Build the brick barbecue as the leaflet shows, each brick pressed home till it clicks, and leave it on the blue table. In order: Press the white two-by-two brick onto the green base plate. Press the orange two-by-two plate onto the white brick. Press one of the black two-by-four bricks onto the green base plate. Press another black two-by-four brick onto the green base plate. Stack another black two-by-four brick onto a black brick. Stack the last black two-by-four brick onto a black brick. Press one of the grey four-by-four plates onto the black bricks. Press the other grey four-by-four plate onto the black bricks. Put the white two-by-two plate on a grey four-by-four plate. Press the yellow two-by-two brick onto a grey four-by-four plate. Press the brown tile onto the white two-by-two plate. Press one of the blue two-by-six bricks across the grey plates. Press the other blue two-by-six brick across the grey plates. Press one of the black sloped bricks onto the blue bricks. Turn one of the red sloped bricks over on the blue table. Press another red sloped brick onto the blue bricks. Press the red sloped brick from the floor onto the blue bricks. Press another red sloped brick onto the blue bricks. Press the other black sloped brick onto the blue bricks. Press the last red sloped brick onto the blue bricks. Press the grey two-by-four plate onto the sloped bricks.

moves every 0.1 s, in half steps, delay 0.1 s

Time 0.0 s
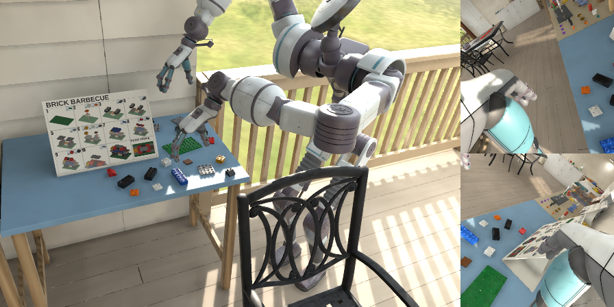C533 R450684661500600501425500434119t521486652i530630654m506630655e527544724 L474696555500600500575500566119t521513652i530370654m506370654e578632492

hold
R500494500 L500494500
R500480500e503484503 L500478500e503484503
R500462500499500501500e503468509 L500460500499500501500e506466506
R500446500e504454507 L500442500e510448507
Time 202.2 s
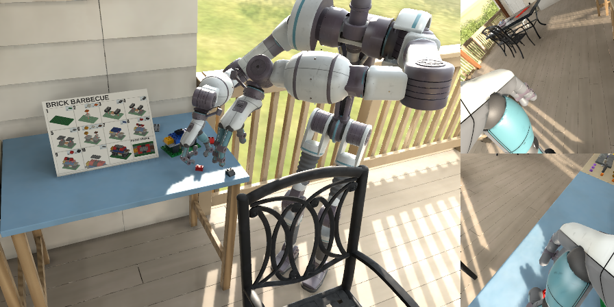C533 R480738595533594494424523440026t524526633i525591635m509554593e516690725 L508667514500600500554500584119t521514652i530370654m506370654e630597495

R500506508508440509500
R501506507507440510500
R503506509507440510500
R501506510504440510500
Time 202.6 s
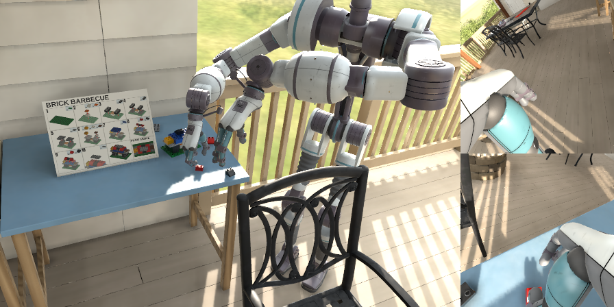C533 R480739598526596513453524415026t524526633i525591635m509554593e504679725 L508667514500600500554500584119t521513652i530370654m506370654e630597495

R503508511504440510500
R503510511503440511500
R503512511501442510500e475472494
R503516511500450508500
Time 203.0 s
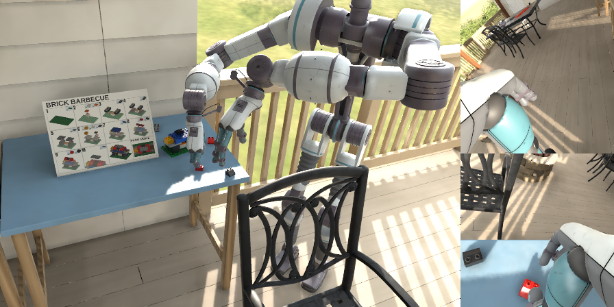C533 R480740600510597524490525404026t524526633i525591635m509554593e495670723 L508667514500600500554500584119t521514652i530370654m506370654e630597495

R503516509501460507500
R501510504501478504500
hold
hold
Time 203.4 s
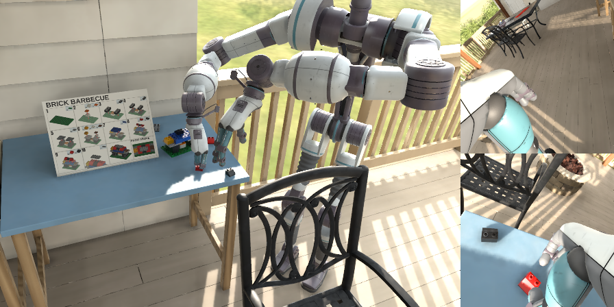C533 R480743602497597525517526405026t524526633i525591635m509554593e492667722 L508667514500600500554500584119t521513652i530370654m506370654e630597495

hold
R500500503494522506500
R499500504487544512500e542518540
R503500506484554515500
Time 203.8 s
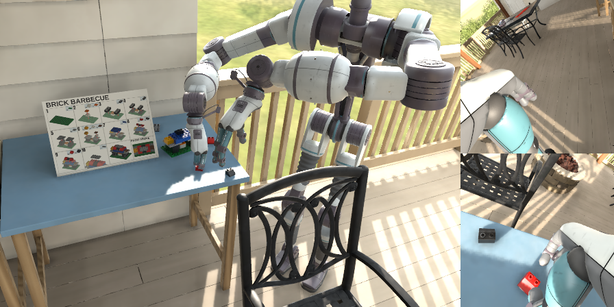C533 R480743602498597524507524403026t524526633i525591635m509554593e493667723 L508667514500600500554500584119t521513652i530370654m506370654e630597495

R503498506484556515500
R501498504484556515500
R499500504486558517500e604586519
R500502503486558517500
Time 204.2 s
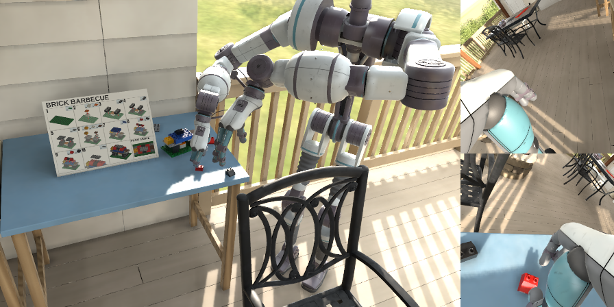C533 R480743603495599514468512406026t524526633i525591635m509554593e507676731 L508666514500600500554500584119t521514652i530370654m506370654e630597495

R501500501484556518500
R503500503484556518500
R501500504487558518500
R501500501487558518500
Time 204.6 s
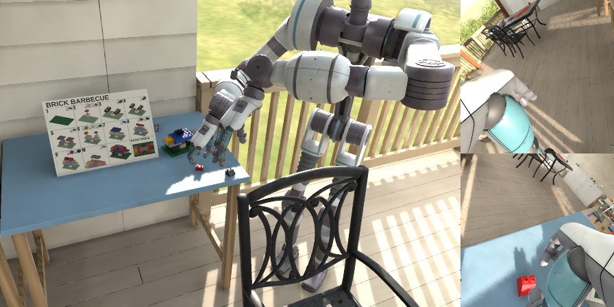C533 R480743603489599506433497426026t524526633i525591635m509554593e530695731 L508667514500600500554500584119t521513652i530370654m506370654e630597495

R501500501487556518500
R501500501486556517500
R503500503486558517500
R504502501487558518500e609558420
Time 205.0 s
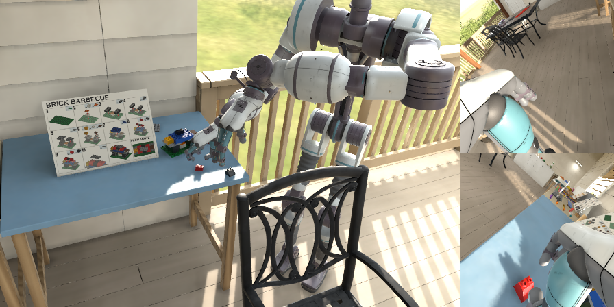C533 R480743604481598502411483458026t524526633i525591635m509554593e554711721 L508667514500600500554500584119t521513652i530370654m506370654e630597495

R503502500488556517500
R501502499490550515500e566534428
R501500499490544513500e525518454
R500500500496528510500
